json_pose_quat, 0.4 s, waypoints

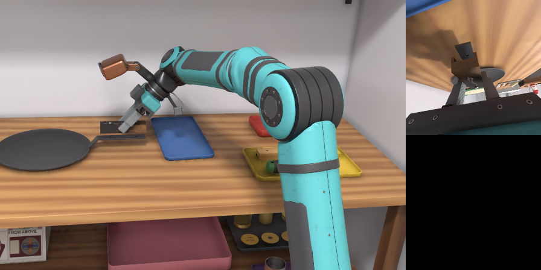R 714 511 72, -17 65 -74, -97 -25 0, 33. Camera -545 247 636, 91 3 -42, 6 -100 6
{"arm": {"position": [0.714, 0.511, 0.072], "rotation": [0.219, -0.737, 0.574, 0.283], "gripper": 0.033}}

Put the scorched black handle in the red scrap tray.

{"arm": {"position": [0.781, 0.369, 0.098], "rotation": [0.227, -0.716, 0.600, 0.276], "gripper": 0.000}}
